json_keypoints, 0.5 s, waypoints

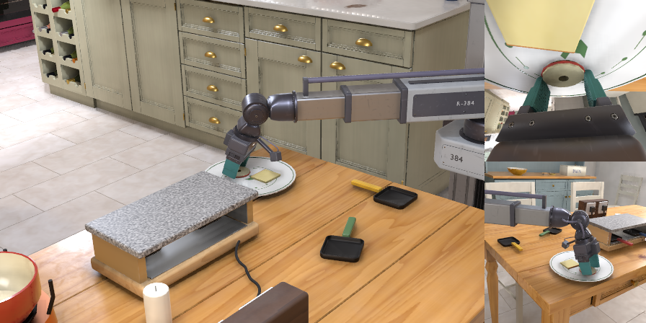R 528 -491 785, 13 -33 -94, 93 37 0, 60. Base. Camera 1756 731 1568, -66 -64 -41, -68 73 -4
{"arm": {"points": [512.2, -451.9, 897.8, 491.4, -505.8, 785.3, 565.3, -476.2, 785.6]}, "base": [0.0, 0.0, 0.000]}

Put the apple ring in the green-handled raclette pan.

{"arm": {"points": [512.1, -451.9, 930.8, 494.1, -504.7, 818.4, 562.5, -477.3, 818.7]}}
